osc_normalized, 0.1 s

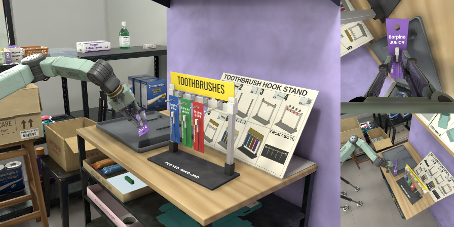R 824 -139 954, 60 7 -80, -75 39 -53, 22. Base. Camera 304 -1253 1350, 49 82 -29, 86 -51 0

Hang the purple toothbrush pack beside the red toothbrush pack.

[-0.011, -0.076, 0.014, -0.057, -0.053, 0.076, 0.67, 0.000, 0.000, 0.000]
